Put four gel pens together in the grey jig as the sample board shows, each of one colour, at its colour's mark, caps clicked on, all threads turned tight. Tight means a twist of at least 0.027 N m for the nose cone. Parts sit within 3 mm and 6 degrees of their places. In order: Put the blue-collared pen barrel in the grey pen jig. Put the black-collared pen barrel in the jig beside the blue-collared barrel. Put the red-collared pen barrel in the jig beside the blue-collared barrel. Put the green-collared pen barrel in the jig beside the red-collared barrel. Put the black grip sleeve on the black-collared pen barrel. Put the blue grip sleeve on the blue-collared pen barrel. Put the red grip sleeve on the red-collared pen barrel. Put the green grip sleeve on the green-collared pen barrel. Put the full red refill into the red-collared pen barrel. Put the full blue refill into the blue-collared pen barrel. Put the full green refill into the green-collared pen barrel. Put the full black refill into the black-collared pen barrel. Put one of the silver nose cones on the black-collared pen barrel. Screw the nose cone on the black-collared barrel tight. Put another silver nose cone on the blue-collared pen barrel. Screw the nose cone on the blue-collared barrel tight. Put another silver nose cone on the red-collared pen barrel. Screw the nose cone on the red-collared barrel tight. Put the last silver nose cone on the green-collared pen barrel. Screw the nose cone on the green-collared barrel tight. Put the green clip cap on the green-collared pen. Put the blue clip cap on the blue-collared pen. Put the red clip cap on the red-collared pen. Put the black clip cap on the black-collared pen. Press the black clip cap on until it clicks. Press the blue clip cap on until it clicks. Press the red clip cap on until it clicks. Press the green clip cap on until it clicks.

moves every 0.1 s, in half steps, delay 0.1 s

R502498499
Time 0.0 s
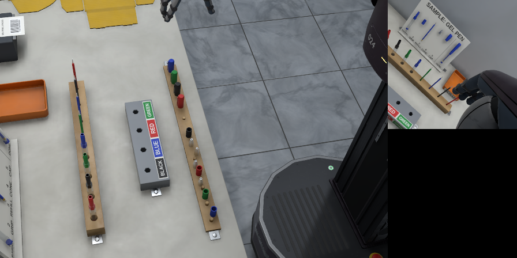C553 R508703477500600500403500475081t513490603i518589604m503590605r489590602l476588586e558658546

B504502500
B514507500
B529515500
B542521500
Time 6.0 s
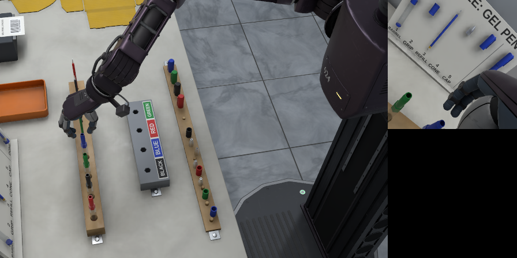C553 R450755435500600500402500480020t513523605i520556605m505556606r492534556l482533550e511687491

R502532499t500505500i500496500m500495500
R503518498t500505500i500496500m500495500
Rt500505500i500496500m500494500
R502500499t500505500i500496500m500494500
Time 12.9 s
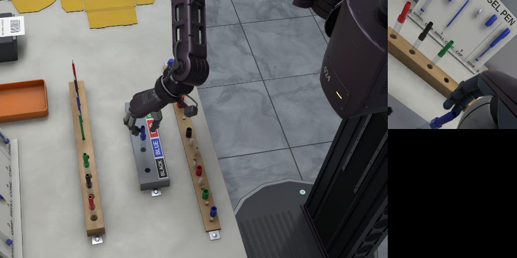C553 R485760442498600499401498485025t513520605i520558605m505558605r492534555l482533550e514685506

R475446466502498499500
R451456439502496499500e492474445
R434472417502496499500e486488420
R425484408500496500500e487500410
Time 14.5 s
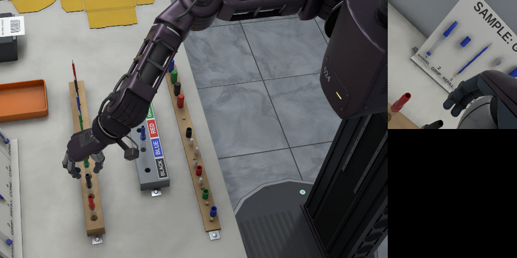C553 R456753408500600500402500479025t513520605i520558605m505558605r492534555l482533550e512690469

R501544497t500507500i500494500m500495500
R502534499t500506500i500494500m500495500e503516493
R503520501t500506500i500494500m500495500
Rt500506500i500494500m500494500
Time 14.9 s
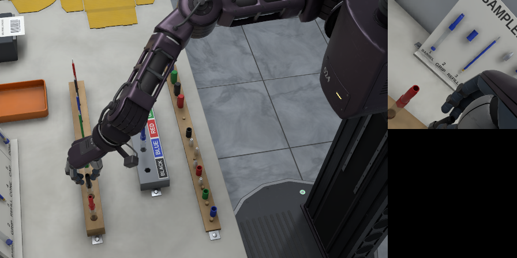C553 R455760408500600500402500479011t513528605i520552606m505552606r492534555l482533550e512695468

Rt500506500i500494500m500494500
Rt500502499i500494499m500499499
Rt500507497i499498499m500498498r500500499
Ri499500499r500500498l500500498
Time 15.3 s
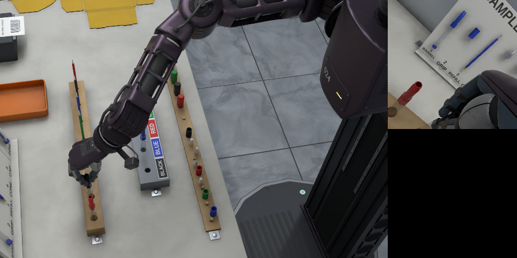C553 R455761408500600500402500479003t513531606i521545606m505548606r492534555l482533550e512695467

Rt500508498i499500500m500496499
Rt500506499r500500498
Ri499497499r500500498l500501499
R502492499
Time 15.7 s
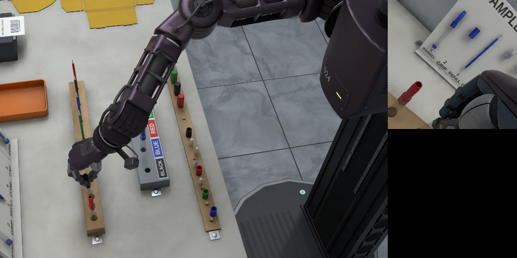C553 R455761408500600500402500479002t513533605i520546606m506549606r492534553l482533548e512695468

R502482499t500505498
R503464498i500499499
R504446499
R521440510i500499500
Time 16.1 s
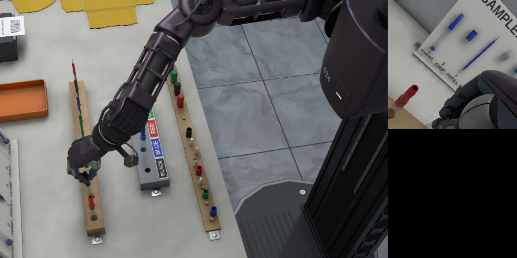C553 R455758408500600500402500480002t513533605i520546605m506549606r492534552l482534547e512693468

R549444525e496440551
R574460541
R588478551i499498499
R593496555
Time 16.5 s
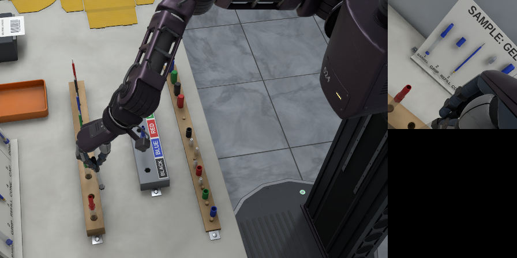C553 R462748412499600500402499479001t513533605i520546606m506549606r492534552l482534547e511683477

R592508553
R583516547e503488551
R572522538e503494537
R552522527
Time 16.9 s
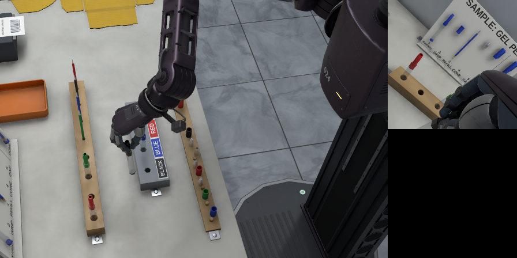C553 R479748422499600500402499479001t513533605i520546605m506549606r492534552l482534547e512679490

R536524517
R518518509
R508510502499500498500
hold
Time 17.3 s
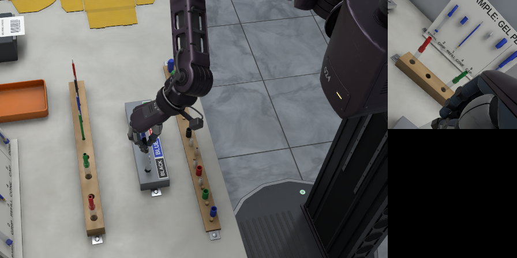C553 R487753426500600500402500480001t513533605i520546605m506549606r492534552l482534547e512680493

hold
hold
R506500498503510505500
R509502496507518510500
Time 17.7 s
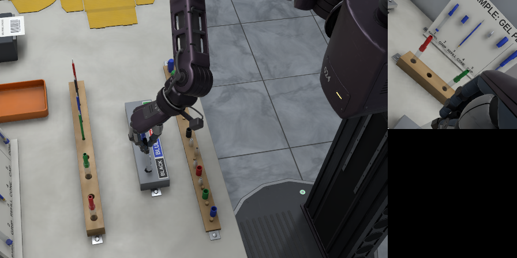C553 R487753426500600500402500480001t513533605i520546605m506549606r492534552l482534547e512680493

R513502494510524510500e499488450
R511502495508524512500e503476447
R508500497506516508500
hold
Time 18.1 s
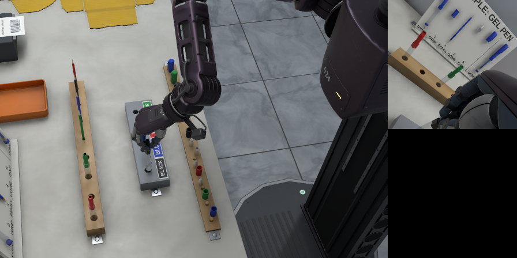C553 R488754426494600505400495493001t513533605i520546605m506549606r492534552l482534547e512678485

hold
hold
R502500499e501494494
Re503486491
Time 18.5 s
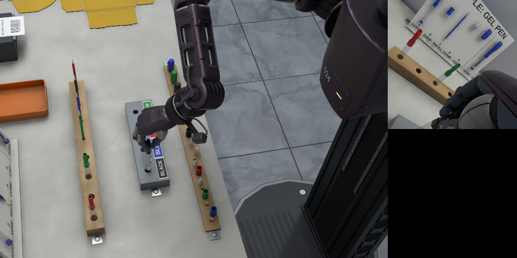C553 R488754426493600506400493496001t513533605i520546605m506549606r492534552l482534547e512678484

R500504500
R497508502e502496492
R498512501e501496494
R500510500e500502493
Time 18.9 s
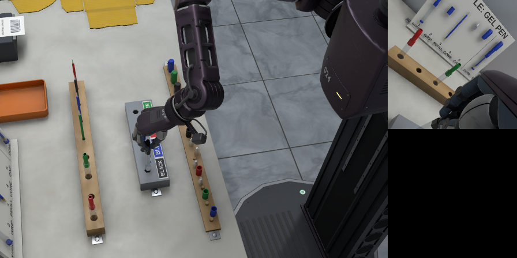C553 R488755426493600506400493496001t513533605i520546605m506549606r492534552l482534547e512676482

R503506498
hold
hold
hold
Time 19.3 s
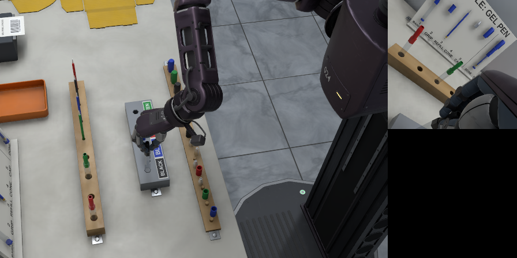C553 R488756426493600506400493496001t513533605i520546605m506549606r492534552l482534547e512676482

R502512499
R502524499500502500500
R502528499
R503520498
hold
